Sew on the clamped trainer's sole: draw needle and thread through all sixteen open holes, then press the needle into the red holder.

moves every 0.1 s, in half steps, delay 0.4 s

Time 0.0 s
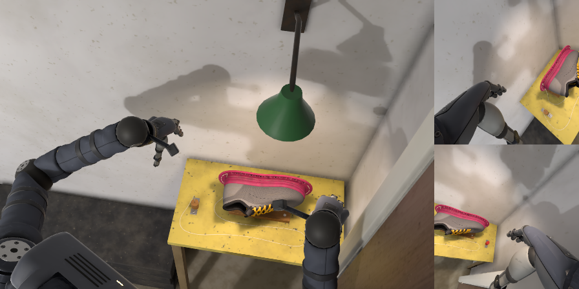C556 R566758361500600500549500587096t515488623i521606624m504606625r487607622l472604602e556772290 L469765421500600500451500413096t515512623i521394624m504394625r487393622l472396602e386754391

hold
B500500503
B500500510
B500500521
L496500501 B500500532
R495498503 B500500542
B500500551
B500500559
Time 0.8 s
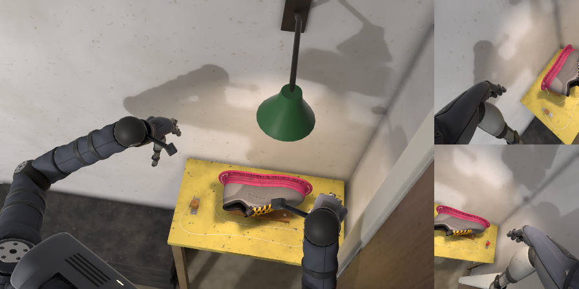C556 R563758365500600500547500588096t515488623i521606624m504606625r487607622l472604602e556772294 L466765422500600500453500412096t515512623i521394624m504394625r487393622l472396602e383754389

R498500501 B500500565
L497500499 B500500570
B500500575
B500500578
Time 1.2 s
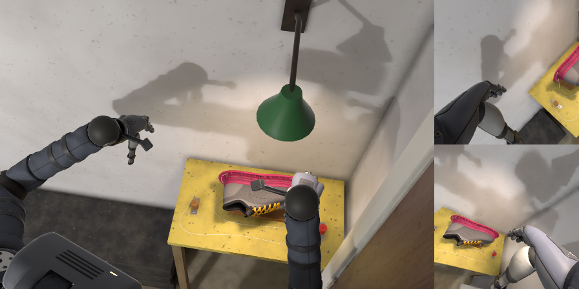C556 R548758382500600500533500594096t515488623i521606624m504606625r487607622l472604602e552772311 L443765424500600500467500406096t515512623i521394624m504394625r487393622l472396602e366754379

B500500580
B500500580
B500500578
R500500498 B500500575
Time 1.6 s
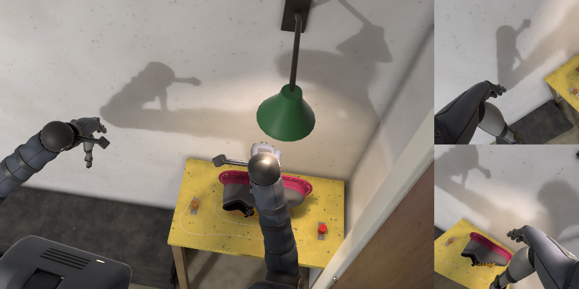C556 R522758403500600500511500599096t515488623i521606624m504606625r487607622l472604602e541772334 L409765420500600500489500401096t515512623i521394624m504394625r487393622l472396602e345754359

B500500572
B500500567
B500500559
B500500551
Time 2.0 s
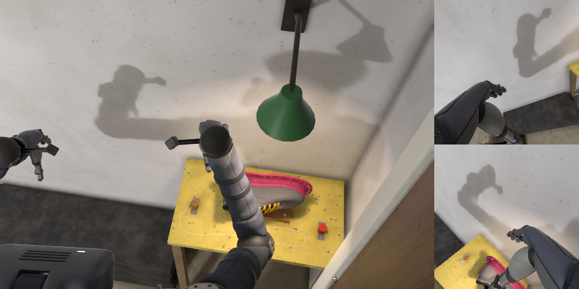C556 R489758418500600500488500599096t515488623i521606624m504606625r487607622l472604602e524772356 L376765408500600500512500401096t515512623i521394624m504394625r487393622l472396602e328754334

R504500499 L504498501 B500500543
B500500533
B500500523
R504500501 B500500513
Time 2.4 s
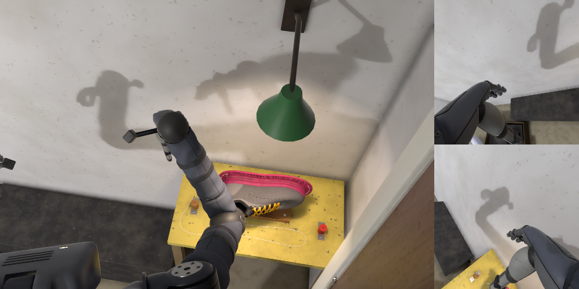C556 R462758424500600500470500595096t515488623i521606624m504606625r487607622l472604602e508772369 L353765394500600500530500405096t515512623i521394624m504394625r487393622l472396602e319754312

R506500502 L503500503
R504500501
hold
hold
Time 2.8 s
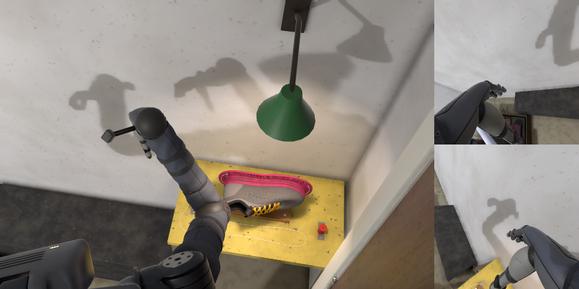C556 R451758425500600500462500593096t515488623i521606624m504606625r487607622l472604602e501772374 L344765387500600500538500407096t515512623i521394624m504394625r487393622l472396602e316754302

hold
hold
hold
Li498500500m500512501r500507501l500501500
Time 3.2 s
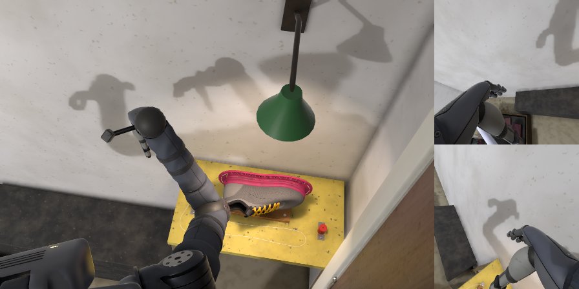C556 R451758425500600500462500593096t515488623i521606624m504606625r487607622l472604602e501772374 L344765387500600500538500407096t515512623i521394624m504394625r487393622l472396602e317754303

Li496500500m500543488r500533498l502518507
Li495500500m501558464r502561474l505549500
Lm502543455r502554453l507562474
Li498500500m502519466r504529453l505542454
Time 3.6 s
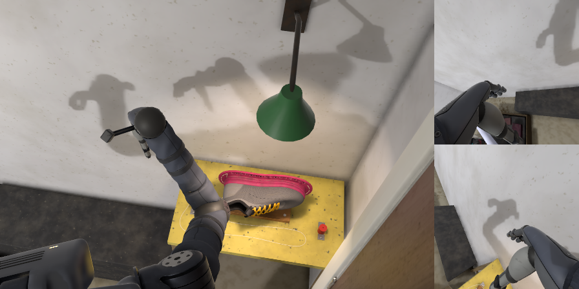C556 R451758425500600500462500593096t515488623i521606624m504606625r487607622l472604602e501772374 L344765387500600500538500407096t515512623i521394624m504397626r487395622l472396602e317754303

Lm501504486
Lm500502493l501500481
Lm500500495r500500494l501500493
Rm500499500
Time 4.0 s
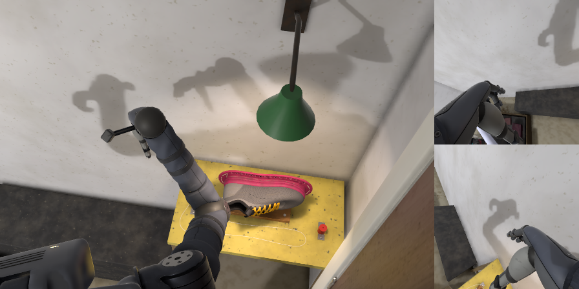C556 R451758425500600500462500593096t515488623i521606624m504606625r487607622l472604602e501772374 L344765387500600500538500407072t515512623i516396624m506455582r490459579l478461580e317754303

Ri498500500m500488501r500494501l500499500 Lm500500499r500500498
Ri496500500m500457488r500467498l502482507 Lr500500499
Ri495500500m502442464r502439474l505451500
Rm502457455r502446453l507438474
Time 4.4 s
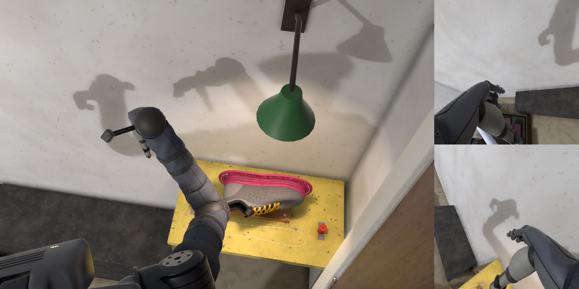C556 R451758425500600500462500593096t515488623i521606624m504606625r487607622l472604602e501772374 L344765387500600500538500407072t515512623i515394624m506456574r490460567l479461560e317754303

Ri498500500m502481466r504471452l505458454
Rr502493474
Rm500498493r500499492l501500481
Rm500500496r500500495l501500493
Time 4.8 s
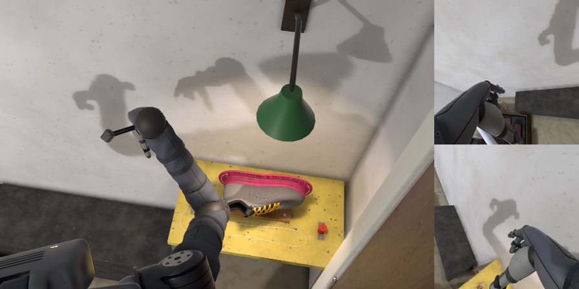C556 R451758425500600500462500593073t515488623i516605624m505548592r489546596l475553601e501772374 L344765387500600500538500407072t515512623i515394624m506456574r490460566l479461560e317754303

R497500497502498501500t500507501i500493501 L496500493502502499500t500493502i500507502
R488500491503492503500t500512501i500489501e509502496 L485500479505504497500t500488501i500511501
R475500479507486504500t500513501i500487501e519500497 L472498457509508496500t500489501i500512501
R463498467511478505500t500511498i500487492e532496496 L462494434514514495500t500490499i500512495
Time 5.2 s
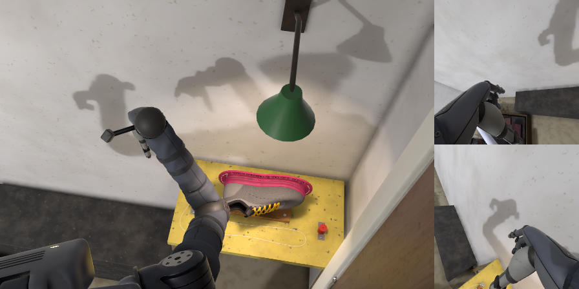C556 R451758425500600500462500593072t515488623i515605624m506543576r490540570l479539561e501772374 L344765387500600500538500407072t515512623i515394624m506456574r490460566l479461560e317754303

R453498459512472507500t500511491i500486486e531498492 L460486417518518496500t500491494i500512487
R449496451512470509500t501513483i501488484e516508488 L471474405518524503500t500489487i501512483
R450496447513470512500i501490490e501520482 L494468407517526507500t501489484i501510488
R452494446515468514500t500511491i501490496 L513466421512526509500t501490488i501510495
